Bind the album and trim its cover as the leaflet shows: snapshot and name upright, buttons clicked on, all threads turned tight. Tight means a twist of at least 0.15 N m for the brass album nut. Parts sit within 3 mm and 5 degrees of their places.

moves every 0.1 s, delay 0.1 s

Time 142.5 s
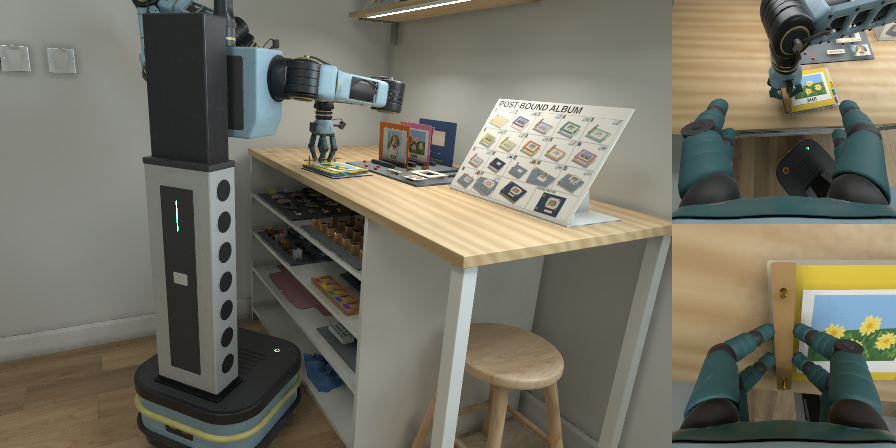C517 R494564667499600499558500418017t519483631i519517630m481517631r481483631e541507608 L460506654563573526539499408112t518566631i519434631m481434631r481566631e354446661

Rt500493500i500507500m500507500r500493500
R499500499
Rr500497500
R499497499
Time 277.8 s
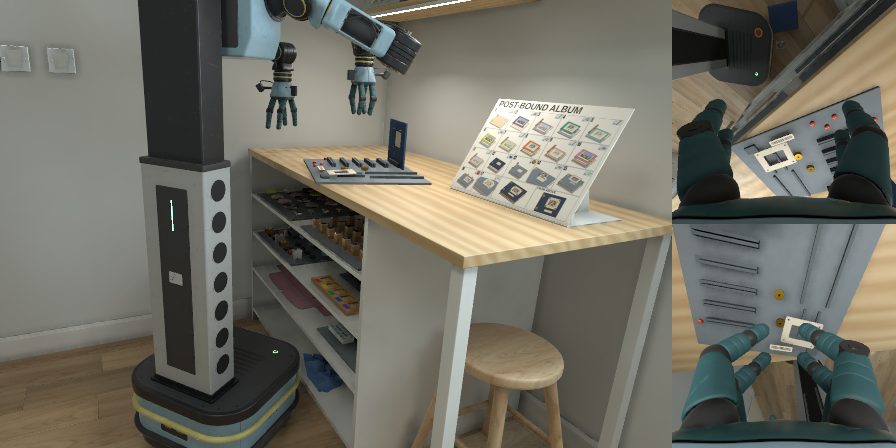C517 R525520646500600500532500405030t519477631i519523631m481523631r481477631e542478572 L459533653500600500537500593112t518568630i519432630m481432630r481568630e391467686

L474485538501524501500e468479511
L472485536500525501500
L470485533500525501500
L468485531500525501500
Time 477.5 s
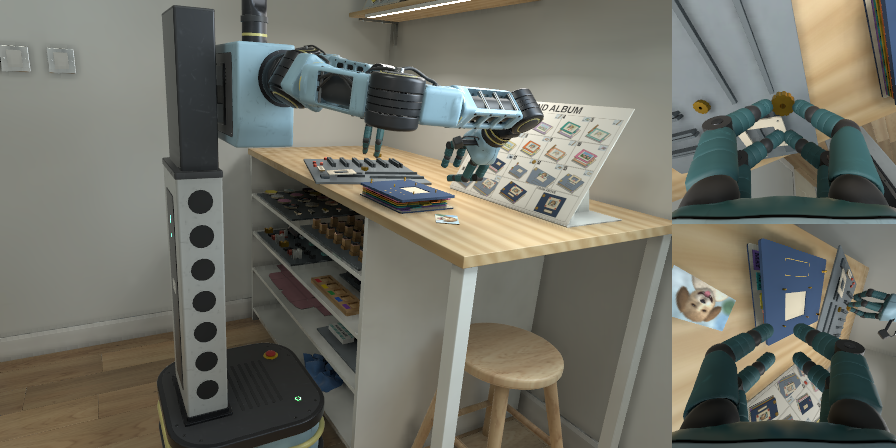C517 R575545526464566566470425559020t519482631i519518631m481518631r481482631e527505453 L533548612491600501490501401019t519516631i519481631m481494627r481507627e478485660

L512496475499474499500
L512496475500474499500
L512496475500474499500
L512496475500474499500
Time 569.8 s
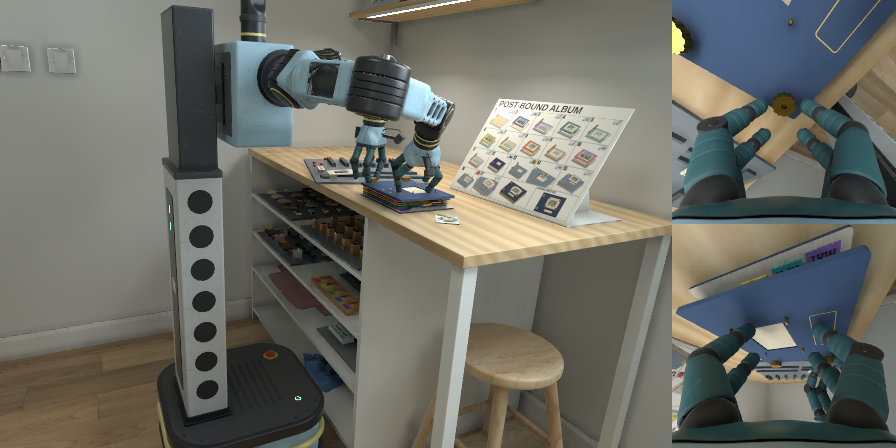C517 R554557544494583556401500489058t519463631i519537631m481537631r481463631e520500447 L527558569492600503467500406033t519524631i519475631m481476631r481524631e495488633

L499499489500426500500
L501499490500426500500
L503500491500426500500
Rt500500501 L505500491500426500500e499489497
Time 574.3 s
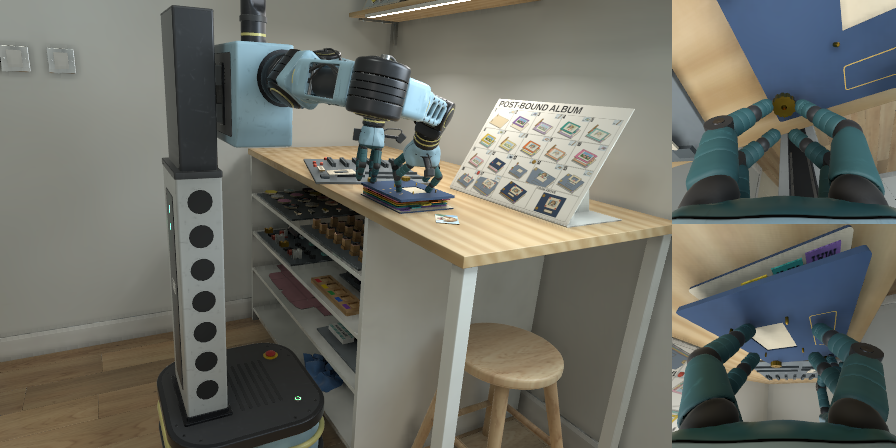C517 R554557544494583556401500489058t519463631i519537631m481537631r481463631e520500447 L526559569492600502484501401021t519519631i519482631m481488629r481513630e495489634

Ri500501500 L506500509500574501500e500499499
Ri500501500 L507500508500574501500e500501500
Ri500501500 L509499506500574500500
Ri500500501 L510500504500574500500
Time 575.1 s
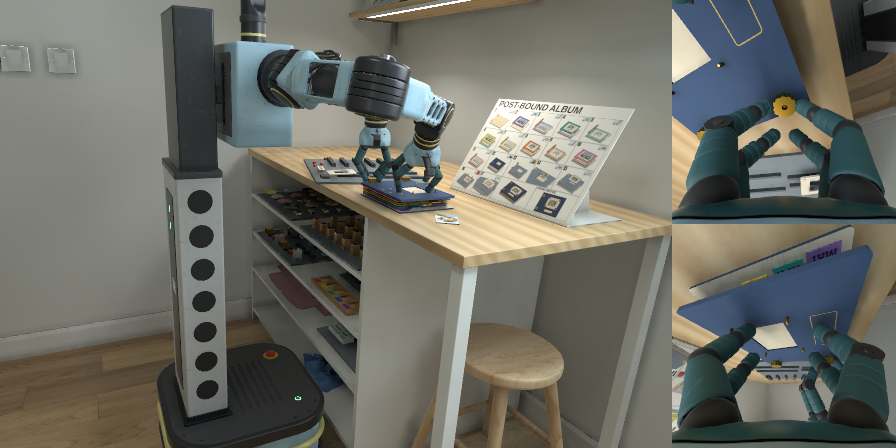C517 R554557544494583556401500489058t519463631i519537631m481537631r481463631e520500447 L532559572502600509402500522021t519519631i519482631m481488629r481514629e496490634

L506500496500552500500
hold
L501499499
Rt501500500 L500499500500504500500
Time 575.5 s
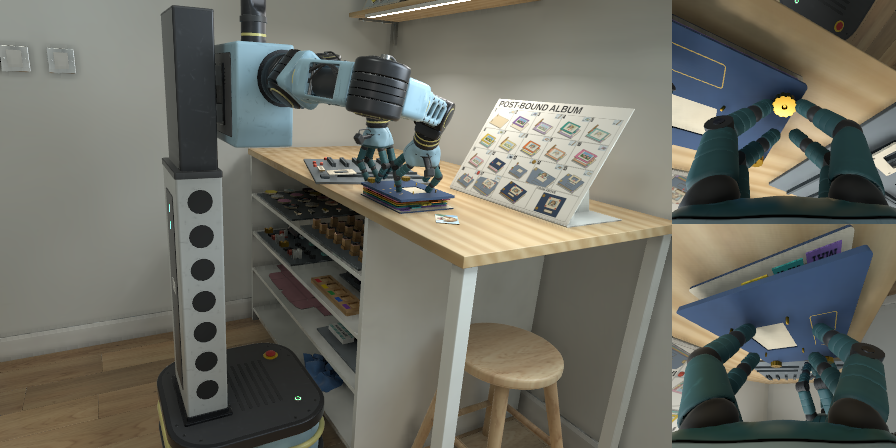C517 R554557544494583556401500489058t519463631i519537631m481537631r481463631e520500447 L534559571506600507427500568021t519519631i519482631m481488629r481514629e496491634

hold
hold
Rt500499500
Rt500499500i500499501 L499500500500496500500t500496499i500505498
Rt500499500 L497499502500477500500t500499500i500502500
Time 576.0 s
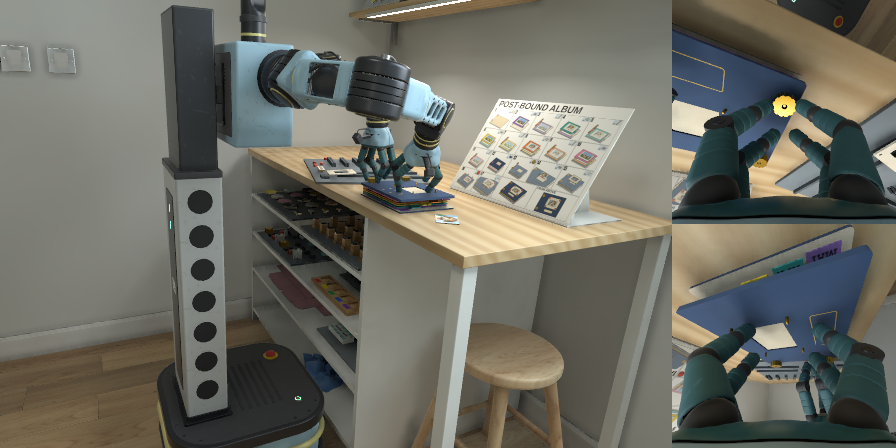C517 R554557544494583556401500489058t519463631i519537631m481537631r481463631e520500447 L534559571506600506429500571021t519519631i519482631m481488629r481514629e496491634

Rt500501500 L494498504500455500500t500501500i500499500m500499500r500501500
Rt500501500 L491498504500438500500t500503500i500497500m500496500r500504500
L489499503500430500500t500505500i500495500m500494500r500506500
L488499501500427500500t500506500i500494500m500490501r500508501e500494498
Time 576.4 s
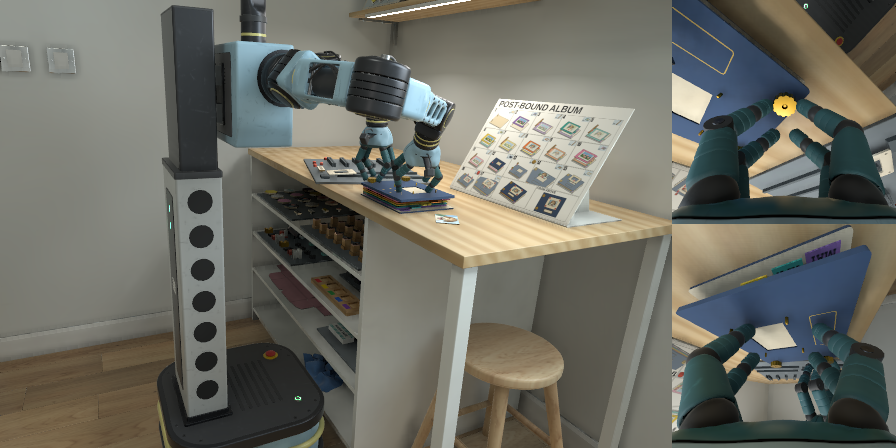C517 R554558543494583556401499490058t519463631i519537631m481537631r481463631e520500447 L532558572503600508405500530025t519521631i519480631m481486630r481516629e496490634

L488500499500425500500t500503499m500491501r500507501e500494498
L489500497500425500500i500498499r500505501e500497499
L490500495501425500500t500499500m500496501r500503501e500498499
L492500493501425500500
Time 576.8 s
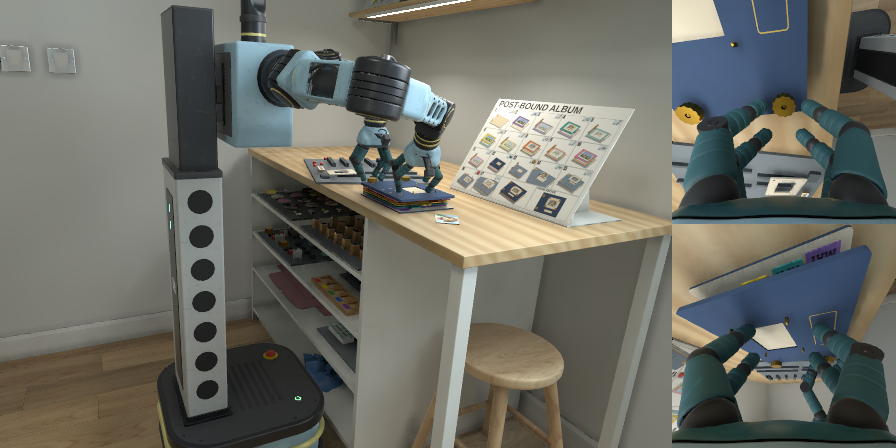C517 R554558543494583556401499490058t518463631i519537631m481537631r481463631e520500447 L529559572496600507413500450034t519525631i519475631m481477630r481523630e495489634

L493500492500425500500
Rt500500501 L495500491500425500500r500501500
L497500490500425500500
L499500489500425500500
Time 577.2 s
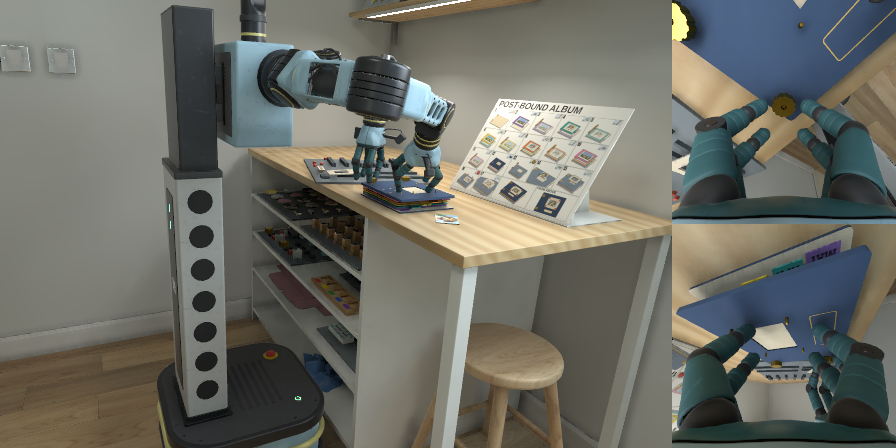C517 R554557543494583556401500490058t518463631i519537631m481537631r481463631e520500447 L527559569492600502478500402033t519525631i519475631m481476631r481524631e495488633

L501500489500425500500
L504500490500425500500
Rt501500500 L506499492500425500500e499489497
L508499493500425500500
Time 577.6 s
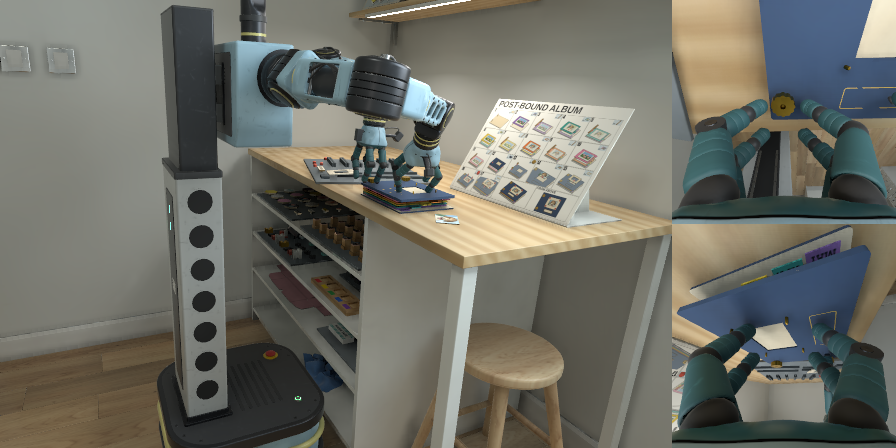C517 R554557543494583556401500490058t518463632i519537631m481537631r481463631e520500447 L527559566493600496548500412033t519525631i519475631m481476631r481525631e495487633

L509499495500425500500
L510500497500425499500
L510500499500425499500
L510500501500425499500
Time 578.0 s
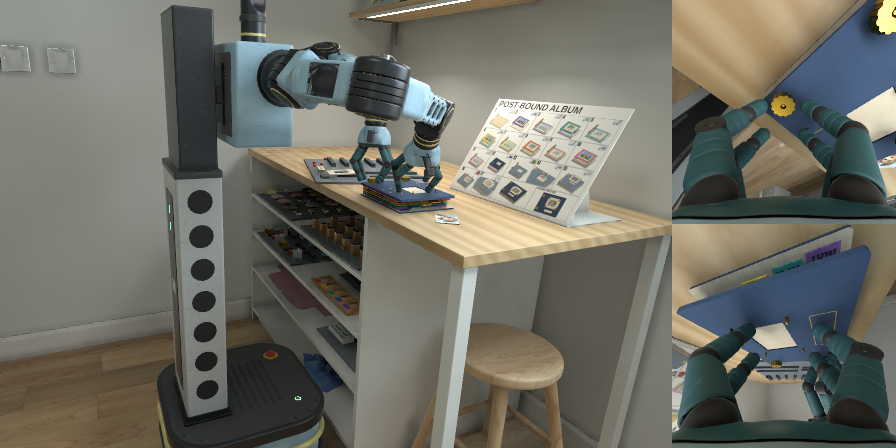C517 R554557543494583556401500490058t519463631i519537631m481537631r481463631e520500447 L531559563499600492599500487033t519525631i519475631m481476631r481525631e495482632

L510500503500425500500
L509500505499425500500
Rt500500499 L508500507500425500500
L506501509500425500500
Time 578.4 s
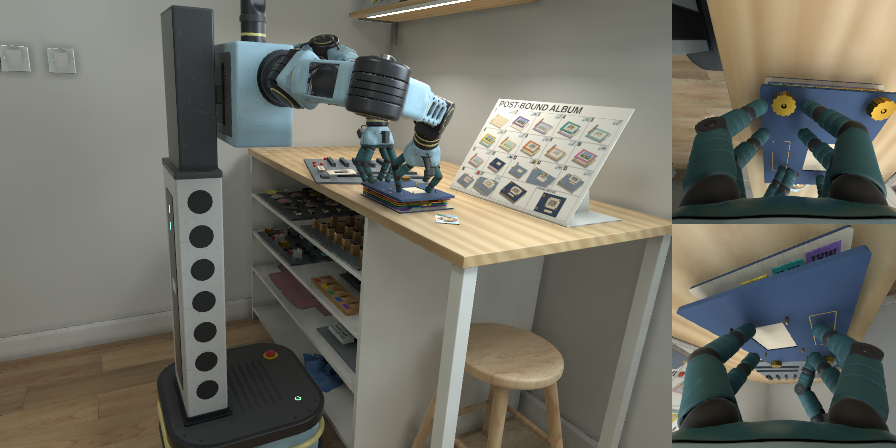C517 R554557543494583556401500490058t519463631i519537631m481537631r481463631e520500447 L534559564505600493583499556033t519525631i519475631m481476631r481525631e494478630

L504501510500429499500e497482488
L502501508500448499500e497486490
Le498491494
Rt500500501 L500500502
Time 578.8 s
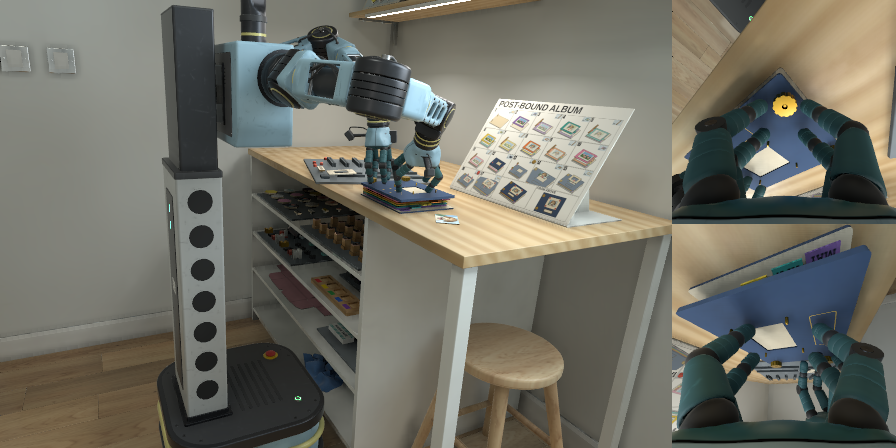C517 R554558543493583555401499490058t519463630i519537631m481537631r481463631e520500447 L536559567509600499521499598033t519525631i519475631m481476631r481525631e493473627

L500499501500496500500
Rt500501501
Ri500499500
Lt500495500i500504501m500505500r500495500
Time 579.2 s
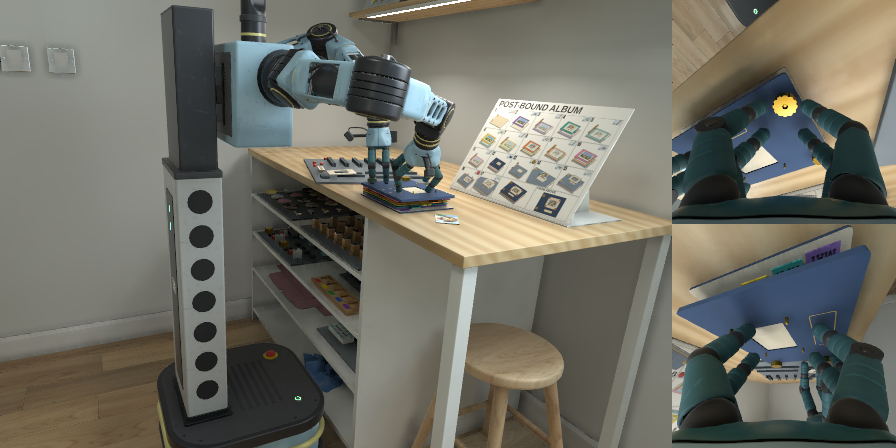C517 R554557543494583556401500490058t519463631i519537631m481537631r481463631e520500447 L536559567509600500510499599033t519525631i519475631m481476631r481525631e493472626

hold
Lt500495500i500504500m500505500
Lt500496500i500505500m500504500r500496500
Lt500494498i500509497m500508497r500492498
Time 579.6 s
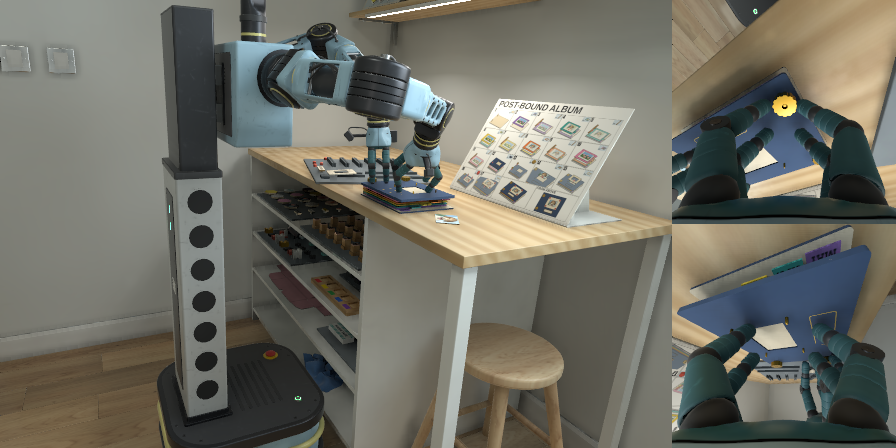C517 R554558543494583556400500490058t518463631i519537631m481537631r481463631e520500447 L536559567509600500510499599025t519520631i519479631m481481631r481520631e493472626

Ri500499501 Lt500488495i500518493m500518493r500482493
L499500499500504500500t500487494i500518492m500517492r500483492
L498500497499523500500t500491497i500512496m500507497r500493497
Rt501500500 L497499494499545501500t500492497m500501500r500500501
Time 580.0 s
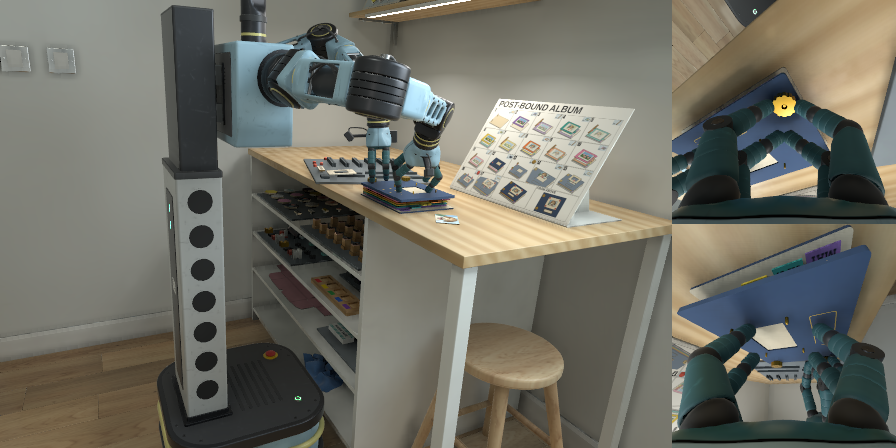C517 R554557543494583556400500490058t518463631i519537631m481537631r481463631e520500447 L536559567509600499517499599019t519518630i519483630m481494626r481507626e493473626

L495499492499562501500r500499500
L493500491500570500500i500513495
L492499493499573500500
L490499494499575500500
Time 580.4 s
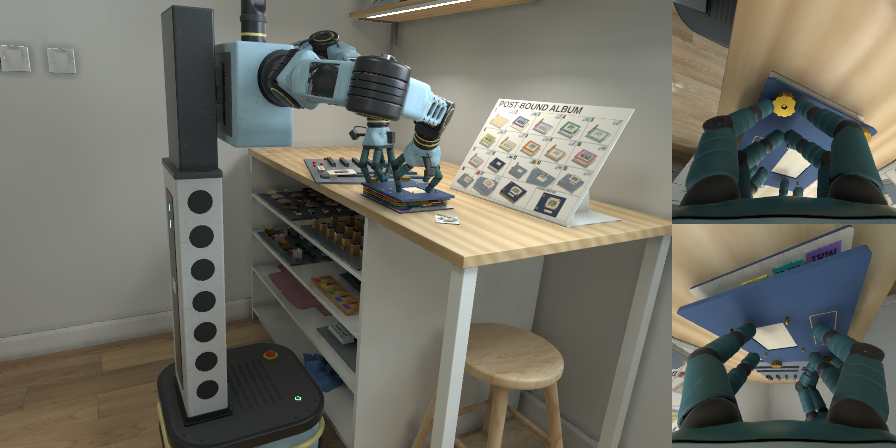C517 R554557543494583556401500490058t519463631i519537631m481537631r481463631e520500447 L534559564505600493578500563019t519518630i519482630m481493627r481507627e494478630

L489499497499575500500i500512496r500499500
L489499499500575499500
L489499501500575499500
L489499503500575500500
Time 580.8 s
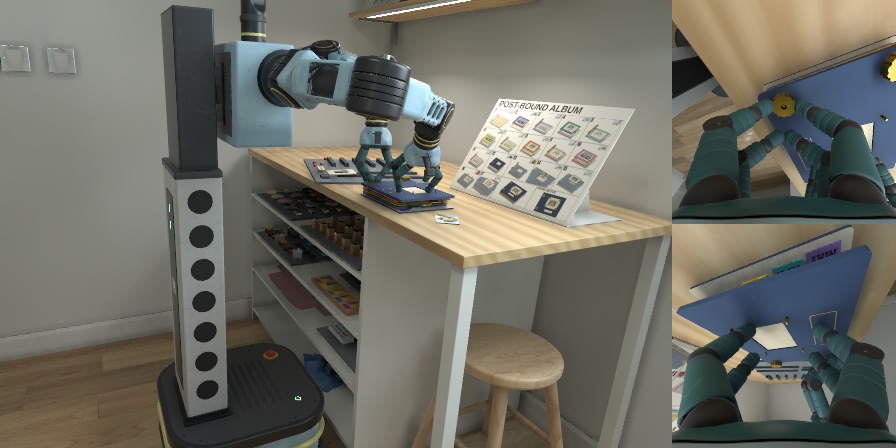C517 R554557543494583556401500490058t519463631i519537631m481537631r481463631e520500447 L531559563500600491600500496019t519518630i519482631m481493627r481508627e495482632

L490499506500575500500
L491499507499575500500t500493498i500512495m500500499r500500499
Rt500499500 L493499509499575500500
L495499510499575500500e500505502
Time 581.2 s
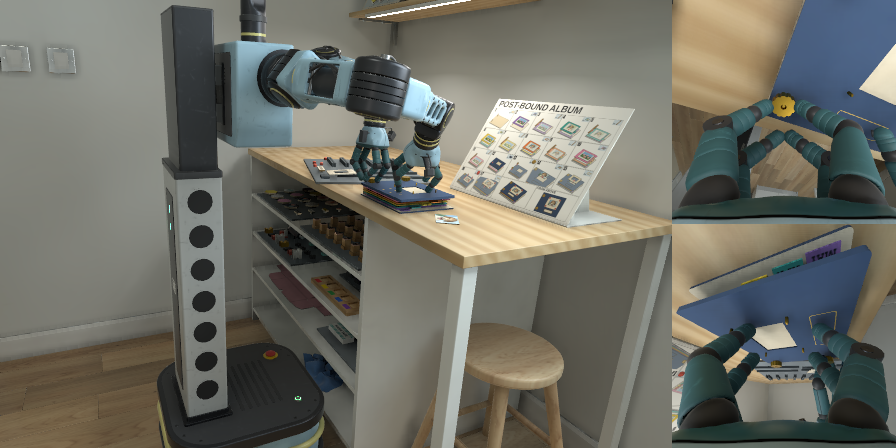C517 R554557543494583556401500490058t519463631i519537631m481537631r481463631e520500447 L527559565493600495556500417020t519517630i519482631m481493626r481508627e495488633

L497499511500575500500
L499499512500576499500i500514495m500502500r500498500
L501499511500576499500t500492497i500515494m500503499r500497499
Rt499500500 L504499511500575500500t500489497i500517494m500505499r500495499
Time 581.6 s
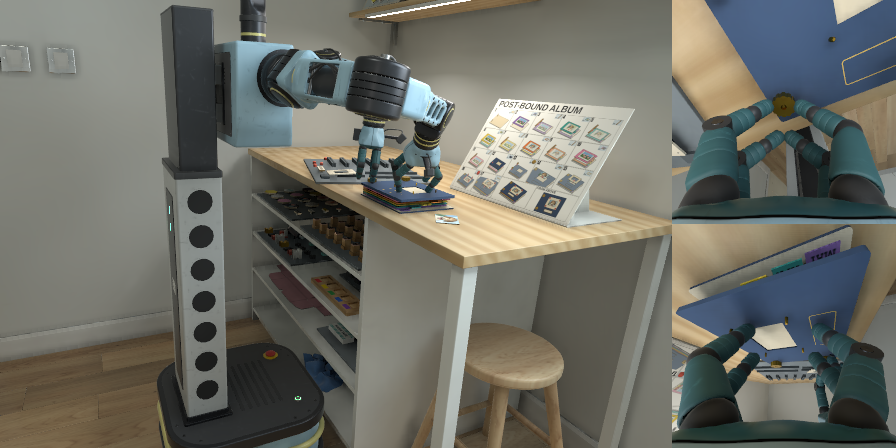C517 R554557543494583556401500490058t519463631i519537631m481537631r481463631e520500447 L526559569492600502476500403019t519518630i519482630m481493626r481507627e495489634

Rt499500500 L506499509500575500500i500516494m500504499
Rt500501500 L508499508500575500500t500490497m500503499r500497499
Rt501500500 L509499506499575500500t500492498i500513496m500501500r500499500
L510499504499575500500t500494498i500510497m500498501r500502501
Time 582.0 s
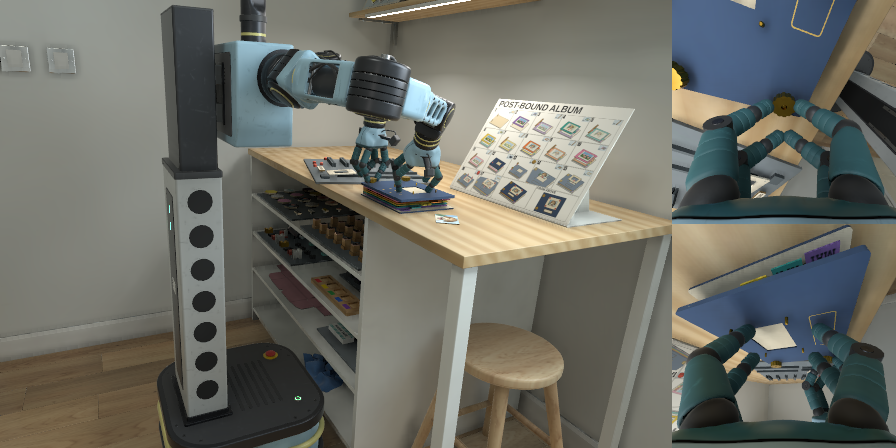C517 R554558543494583555401499490058t518463631i519537631m481537631r481463631e520500447 L529559572495600508412500452019t519518631i519482631m481494627r481507627e496490634

L511499502499575499500t500495499i500508498m500496502r500504502
L511499500499575499500t500496499i500506498m500495502r500505502
L510499497500575499500t500497499i500504499m500494502r500506502e500497499
L509499496500572499500t500497499i500503499r500505501e500499500
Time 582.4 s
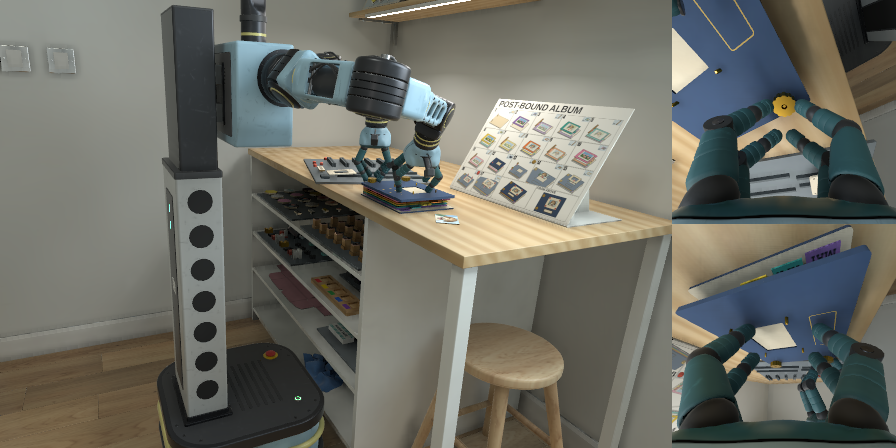C517 R554558544494583555401499489058t518463631i519537631m481537631r481463631e520500447 L532559572502600508402500522020t519518631i519482631m481490629r481511629e496491634

L506499496500553500500t500498499m500496501r500504501e500500500
L503499498500530500500t500497499m500498500r500502500e500500500
Lt500495499i500507498m500502500r500498500
Rt501501500i500500501 Lt500492498i500511497m500506498r500494498
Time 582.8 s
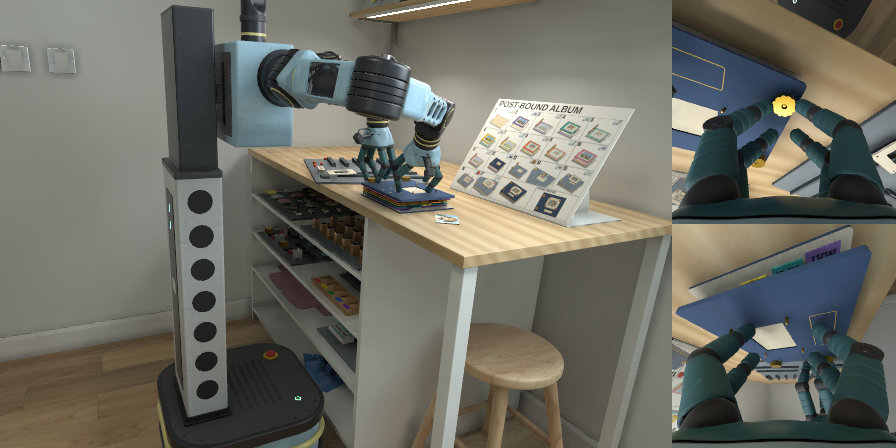C517 R554558544494583556401499489058t518463631i519537631m481537631r481463631e520500447 L534559571506600506429500570021t519519631i519481631m481486630r481515630e496490634

Lt500491497i500512495m500508497r500492497
Lt500493497i500510496m500504498r500496498
L499499501500496500500t500496499i500507498m500500501r500501500
Rt500500501 L497499502500477500500t500499500i500502500m500498501
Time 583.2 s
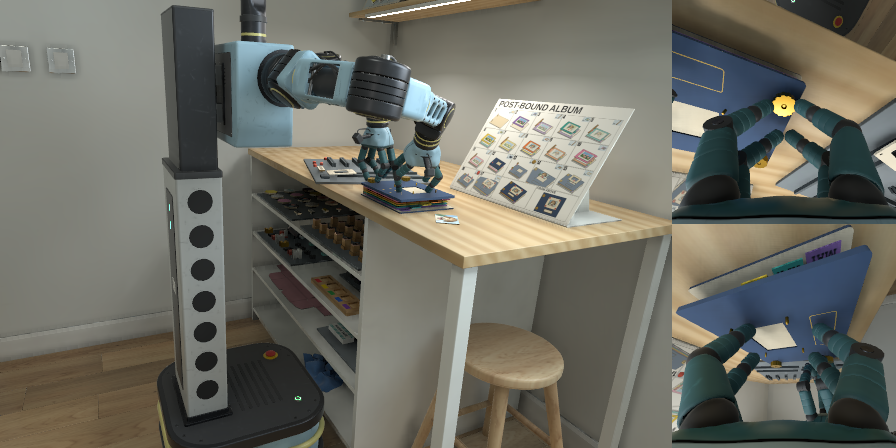C517 R554557544494583556401500489058t519463631i519537631m481537631r481463631e520500447 L534559571506600506429500571020t519518631i519482631m481492627r481509628e496490634

L494498504500456500500t500501500i500499500m500496501r500503501
L491498504500439500500t500503500i500497500m500495500r500505501
L490498503500431500500t500505500i500495500m500493501r500506501
L489499501500427500500t500506500i500493500m500490502r500510502
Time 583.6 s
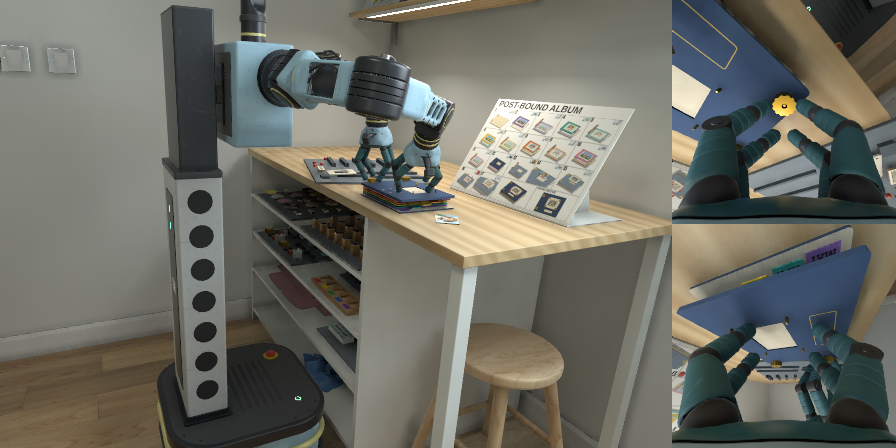C517 R554557543494583556401500490058t519463632i519537631m481537631r481463631e520500447 L532558572502600508402500522026t519522631i519479631m481487629r481514629e495490634

L489500500500426500500t500504500i500496500m500490502r500509502
L489500497500426500500t500501500i500499500r500507502
L490500496500426500500m500495501r500505501
L491500493500426501500
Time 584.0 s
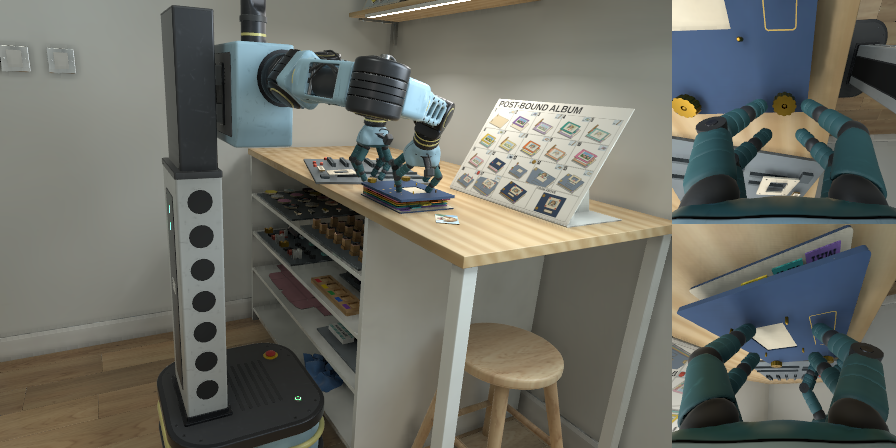C517 R554557543494583556401500490058t519463632i519537631m481537631r481463631e520500447 L529558572496600507412500452034t519525631i519475631m481478631r481522631e495490634

Rt500500499 L493500492500426501500e500497499
L494500491500426501500e500494498
L496500490501426500500
L499499490501426500500
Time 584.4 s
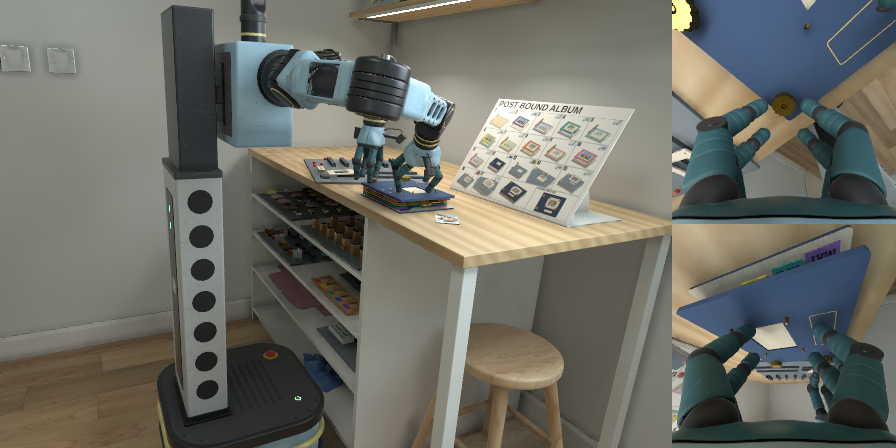C517 R554558543494583555401499490058t518463631i519537631m481537631r481463631e520500447 L527559569492600502475499403033t519525631i519475631m481476631r481524631e495489634

L501499489500427500500
L503499490500426500500
L505500491500426500500
Rt501500501 L507500493500426500500
